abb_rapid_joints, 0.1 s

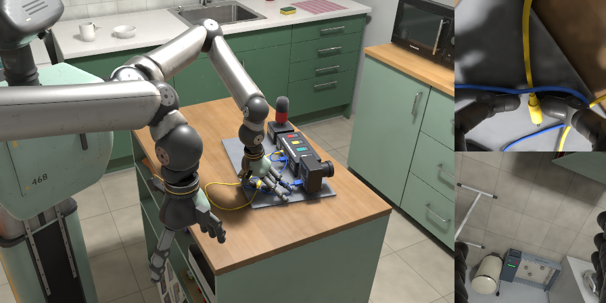R joints 130 4 -110 93 -71 39 89, 484 36 281, 0 0 -100, 0 100 0, 126, tips 0 -75 145, 23 74 147, 0 74 147, -23 74 147. L joints 44 106 -74 123 -63 -17 120, 258 569 10, -1 21 -98, -98 -21 -4, 17, tips 0 18 128, 23 -103 129, 0 -17 131, -23 -102 130. Torso joints 775. Base. Camera 946 -376 900, -55 63 -54, 76 65 0
T_ROB_R: MoveAbsJ [130.1,3.5,-110.0,92.7,-70.9,39.2,88.7], vmax, fine, tool0;
T_ROB_R: g_MoveTo 126.1;
T_ROB_R: Set_thumb [0.0,-75.3,145.1];
T_ROB_R: Set_index [23.0,73.6,146.7];
T_ROB_R: Set_middle [0.0,73.6,146.7];
T_ROB_R: Set_ring [-23.0,73.6,146.7];
T_ROB_L: MoveAbsJ [43.5,105.8,-74.2,122.8,-63.0,-17.3,120.3], vmax, fine, tool0;
T_ROB_L: g_MoveTo 17.5;
T_ROB_L: Set_thumb [0.0,18.4,128.2];
T_ROB_L: Set_index [23.0,-102.8,129.1];
T_ROB_L: Set_middle [0.0,-16.8,130.6];
T_ROB_L: Set_ring [-23.0,-101.7,130.0];
Set_torso [775.1];
Set_base [0.0,0.0,0.0];

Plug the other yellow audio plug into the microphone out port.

T_ROB_R: MoveAbsJ [130.2,3.5,-110.0,92.7,-70.9,39.2,88.7], vmax, fine, tool0;
T_ROB_L: MoveAbsJ [43.5,104.8,-73.7,122.8,-64.5,-17.6,123.2], vmax, fine, tool0;
T_ROB_L: g_MoveTo 9.9;
T_ROB_L: Set_thumb [0.0,15.3,128.8];
T_ROB_L: Set_index [23.0,-102.6,128.9];
T_ROB_L: Set_middle [0.0,-11.8,130.6];
T_ROB_L: Set_ring [-23.0,-102.7,128.9];
Set_base [0.0,-0.1,0.0];
